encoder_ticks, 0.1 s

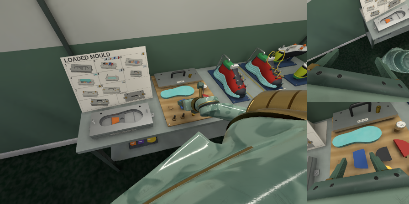R joints -37 50 7 129 19 -65 -98, 336 -439 60, 65 -28 -71, -39 -92 0, 69. L joints 37 105 -8 137 -98 78 -36, 364 324 399, 53 -20 -83, -77 -53 -36, 110. Torso joints 390. Base. Head -37 52. Camera 108 -45 590, 49 -37 -79, -60 -80 0
1624,2620,2130,3518,2259,1311,935,69,2471,3245,1962,3611,933,2930,1633,110,390,0,0,2048,1629,2639

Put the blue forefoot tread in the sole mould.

1656,2616,2096,3472,2237,1343,929,69,2472,3245,1961,3611,933,2930,1633,110,390,0,0,2048,1630,2639
